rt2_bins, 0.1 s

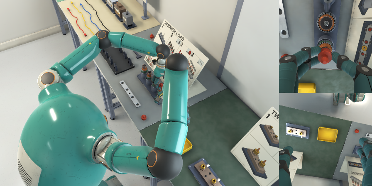R 328 -292 362, 0 0 -100, 0 100 0, 126, tips 0 -75 146, 12 74 147, -12 74 147. L 555 -28 116, -1 -1 -100, 96 -26 0, 19, tips 0 19 145, 12 -17 146, -12 -18 146. Base. Camera -135 -647 1144, 42 49 -76, 73 -68 -4

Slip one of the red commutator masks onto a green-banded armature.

0 128 128 128 128 128 128 0 128 128 128 128 128 128 128 128 128 128 128 127 128 128 128 246 128 128 128 128 128 128 128 128 128 128 128 128
